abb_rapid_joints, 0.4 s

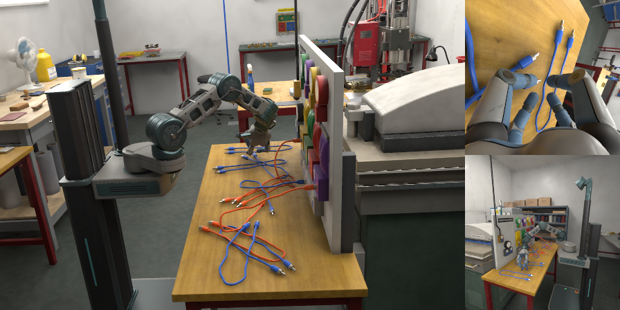R joints 39 -73 57 79 -45 22 -4, 470 362 848, -23 65 -73, 50 72 48, 31, tips 0 -26 156, 24 0 156, 0 24 156, -23 0 156. Torso joints 581. Base. Camera 521 -1462 1522, -8 93 -36, 100 5 -7
MoveAbsJ [39.0,-73.4,57.1,79.0,-45.4,22.2,-3.7], vmax, fine, tool0;
g_MoveTo 30.6;
Set_thumb [0.0,-25.7,156.5];
Set_index [23.5,0.0,156.1];
Set_middle [0.0,23.9,155.9];
Set_ring [-23.5,0.0,156.1];
Set_torso [581.0];
Set_base [0.0,0.0,0.0];

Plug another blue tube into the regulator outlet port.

MoveAbsJ [38.5,-72.9,59.8,78.6,-44.8,20.5,-5.5], vmax, fine, tool0;
g_MoveTo 36.1;
Set_thumb [0.0,-27.7,157.5];
Set_index [27.5,0.0,157.1];
Set_middle [0.0,27.9,156.9];
Set_ring [-27.5,0.0,157.1];
Set_base [0.1,0.0,0.0];
